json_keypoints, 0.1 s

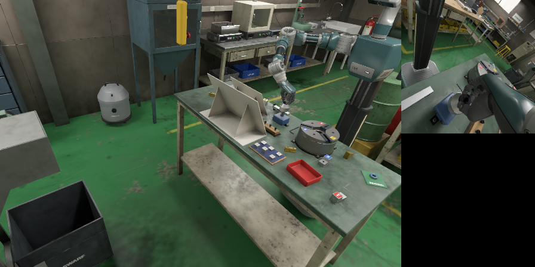R 459 -145 968, -1 0 -100, -48 88 0, 13, tips 26 32 123, 26 63 125, 2 56 123, -10 41 58, -22 41 53. Base. Camera 1560 753 1618, -41 -71 -58, -89 46 6
{"arm": {"points": [460.6, -144.6, 1088.5, 467.2, -159.2, 968.4, 451.4, -130.4, 968.5], "thumb": [25.9, 31.6, 123.0], "index": [26.3, 63.1, 125.2], "middle": [2.4, 55.7, 123.3], "ring": [-9.8, 41.1, 57.8], "little": [-21.6, 40.8, 52.7]}, "base": [0.0, 0.0, 0.000]}

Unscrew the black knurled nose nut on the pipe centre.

{"arm": {"points": [459.9, -144.5, 1088.8, 465.4, -152.2, 968.8, 451.8, -137.5, 968.9], "thumb": [15.2, 65.6, 106.1], "index": [20.6, 40.8, 115.7], "middle": [4.8, 42.2, 115.4], "ring": [-9.9, 41.3, 57.4], "little": [-21.4, 41.2, 52.0]}, "base": [0.1, 0.0, 0.000]}
